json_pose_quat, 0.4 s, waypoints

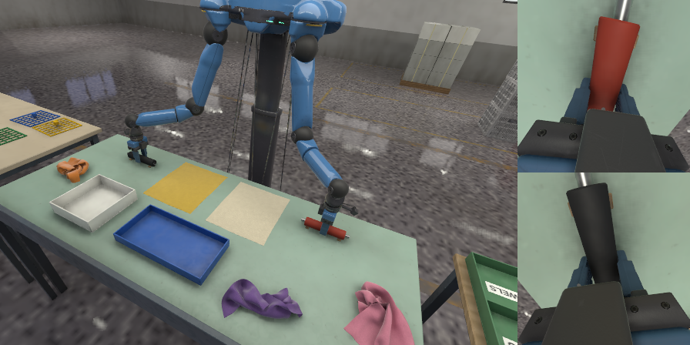R 378 -526 22, 0 0 -100, 100 0 0, 40. L 377 520 19, 0 0 -100, -100 0 0, 39. Base. Camera 1198 520 824, -75 -31 -58, -42 90 8
{"right": {"position": [0.378, -0.526, 0.022], "rotation": [0.000, 0.707, 0.707, 0.000], "gripper": 0.040}, "left": {"position": [0.377, 0.520, 0.019], "rotation": [0.003, 0.707, -0.707, 0.000], "gripper": 0.039}, "base": [0.000, 0.000, 0.000]}

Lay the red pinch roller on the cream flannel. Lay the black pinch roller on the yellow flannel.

{"right": {"position": [0.379, -0.525, 0.037], "rotation": [0.001, 0.707, 0.707, 0.000], "gripper": 0.030}, "left": {"position": [0.379, 0.520, 0.034], "rotation": [0.000, 0.707, -0.707, 0.001], "gripper": 0.030}, "base": [0.000, 0.000, -0.001]}
